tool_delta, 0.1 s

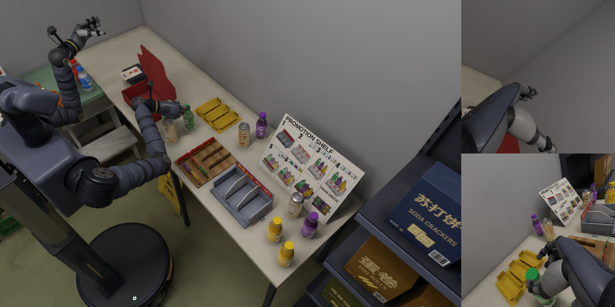R -239 1083 1117, 41 57 71, 87 -1 -49, 29, tips 15 17 124, 15 77 126, 7 44 74, -10 41 66, -21 39 60. L -556 729 1228, 88 -5 47, 47 1 -88, 96, tips 15 12 123, 21 -106 124, 4 -106 125, -13 -107 122, -28 -104 102. Base. Camera 1272, -1 80 60, 100 1 0

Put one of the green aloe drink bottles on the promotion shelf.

R499499501501500500501t500500500i500500500m500500499r500500500l500500499 L500501500 B500500500
